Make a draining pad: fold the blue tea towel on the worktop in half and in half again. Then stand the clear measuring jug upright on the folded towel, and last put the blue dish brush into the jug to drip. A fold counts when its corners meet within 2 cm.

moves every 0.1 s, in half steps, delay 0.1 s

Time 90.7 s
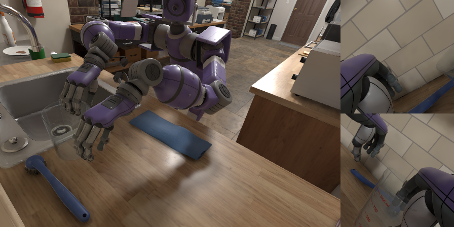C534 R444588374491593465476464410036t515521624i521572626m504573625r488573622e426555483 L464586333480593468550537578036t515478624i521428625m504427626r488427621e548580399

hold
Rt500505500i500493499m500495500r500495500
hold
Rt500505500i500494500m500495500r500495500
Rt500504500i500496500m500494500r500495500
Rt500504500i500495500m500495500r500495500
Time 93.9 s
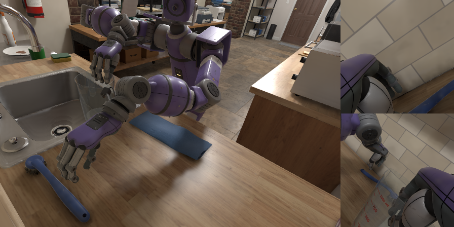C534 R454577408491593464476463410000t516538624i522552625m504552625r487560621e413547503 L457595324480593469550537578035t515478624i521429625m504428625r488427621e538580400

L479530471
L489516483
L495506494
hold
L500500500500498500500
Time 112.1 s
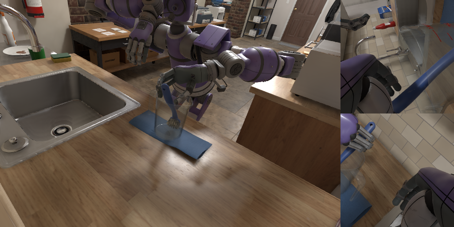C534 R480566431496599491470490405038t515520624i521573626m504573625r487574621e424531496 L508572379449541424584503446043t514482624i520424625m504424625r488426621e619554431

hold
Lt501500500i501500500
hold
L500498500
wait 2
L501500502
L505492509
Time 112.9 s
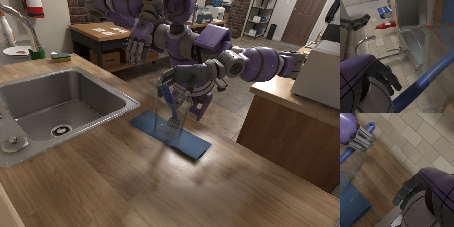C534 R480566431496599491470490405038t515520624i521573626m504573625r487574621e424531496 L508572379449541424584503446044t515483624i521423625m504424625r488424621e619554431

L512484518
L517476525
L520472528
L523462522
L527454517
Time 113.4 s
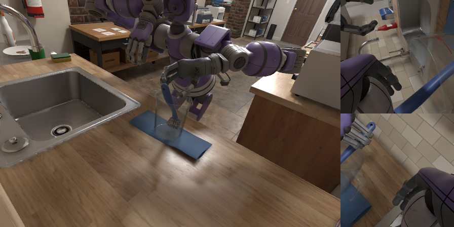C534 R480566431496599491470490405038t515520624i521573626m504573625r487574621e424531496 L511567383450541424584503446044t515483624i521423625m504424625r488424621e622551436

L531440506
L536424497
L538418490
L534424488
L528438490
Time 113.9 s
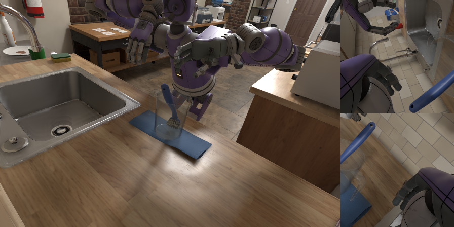C534 R480566431496599491470490405038t515520624i521573626m504573625r487574621e424531496 L520551385449541424584503446044t515483624i521423625m504424625r488424621e625552441

L518460493
L510478497
L503492497
hold
L500500500
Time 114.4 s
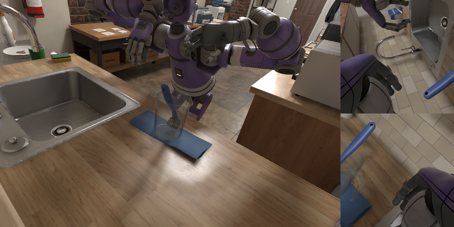C534 R480566431496599491470490405038t515520624i521573626m504573625r487574621e424531496 L524541383449541424584503446044t515483624i521423625m504424625r488424621e624552439

hold
hold
hold
hold
hold
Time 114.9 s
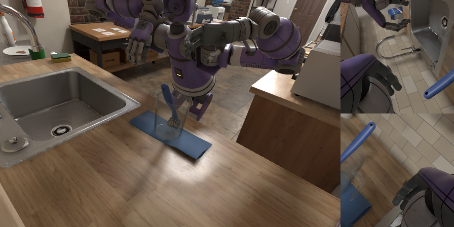C534 R480566431496599491470490405038t515520624i521573626m504573625r487574621e424531496 L524541383449541424584503446044t515483624i521423625m504424625r488424621e624552439

hold
hold
hold
hold
hold
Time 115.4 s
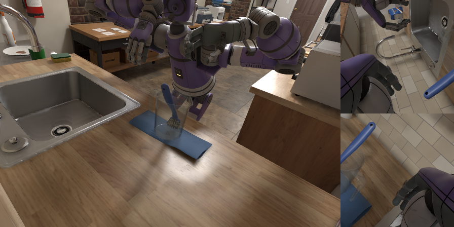C534 R480566431496599491470490405038t515520624i521573626m504573625r487574621e424531496 L524541383450541424584503446044t515483624i521423625m504424625r488424621e624552439

done
